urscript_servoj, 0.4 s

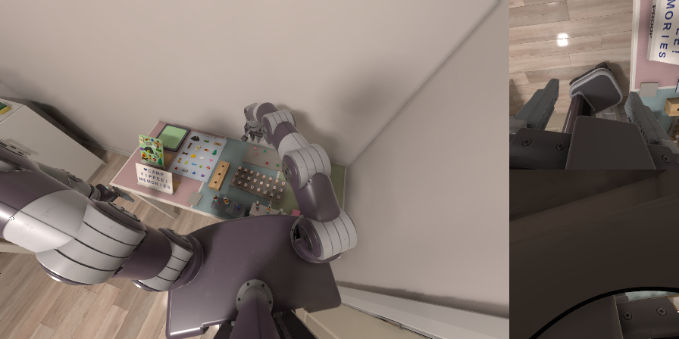R joints -10 64 24 41 -9 44 47, 621 -112 95, 14 -9 -99, -51 -86 1, 22. L joints 52 11 28 111 0 30 -4, 263 445 235, 0 1 -100, 74 -68 0, 94. Torso joints 775. Base. Camera 9 -9 853, 49 -8 -87, -15 -99 0
servoj([-0.1802, 1.1212, 0.4123, 0.7129, -0.1646, 0.7740, 0.8271]) # right
rq_move(195) # right
servoj([0.9048, 0.1880, 0.4926, 1.9333, 0.0008, 0.5178, -0.0776]) # left
rq_move(0) # left
set_torso([0.775])
set_base([0.000, 0.000, 0.0000])

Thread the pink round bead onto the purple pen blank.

servoj([-0.1809, 1.2394, 0.3905, 0.6457, -0.1797, 0.7336, 0.8322]) # right
servoj([0.9048, 0.1886, 0.4925, 1.9329, -0.0001, 0.5184, -0.0768]) # left
set_base([0.000, 0.000, 0.0003])
